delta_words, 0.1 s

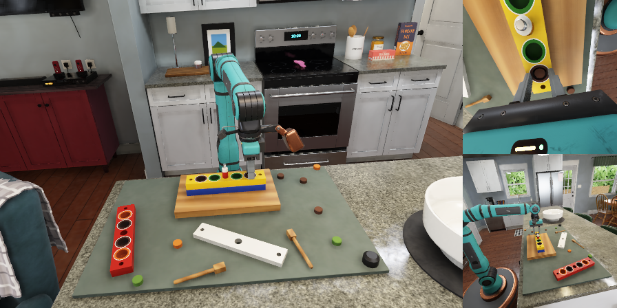R 35 514 813, 0 100 0, -6 0 100, 32. Base. Camera 610, -3 48 88, 100 5 0

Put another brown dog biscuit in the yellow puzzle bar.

R right 3 up 12 away 3 tipaway 0 B500500500
